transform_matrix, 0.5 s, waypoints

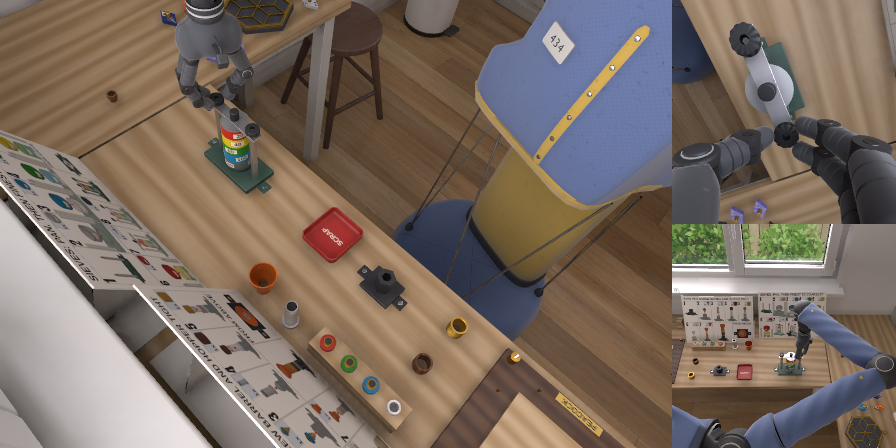R 693 -330 915, 0 -1 -100, 99 -13 0, 20, tips 0 -22 177, 15 21 178, -15 20 178. Base. Camera 894 359 1621, -33 -41 -85, -87 48 11
matrix: 0.131 0.991 -0.005 0.693 0.991 -0.131 -0.005 -0.330 -0.006 -0.004 -1.000 0.915; gripper: 0.020; thumb: 0.000 -0.022 0.177; index: 0.015 0.021 0.178; middle: -0.015 0.020 0.178
base: 0.000 0.000 0.000

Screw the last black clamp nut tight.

matrix: -0.712 0.702 -0.009 0.695 0.702 0.712 -0.004 -0.332 0.004 -0.009 -1.000 0.916; gripper: 0.025; thumb: 0.000 -0.023 0.177; index: 0.015 0.023 0.178; middle: -0.015 0.023 0.178
base: 0.000 0.001 0.000
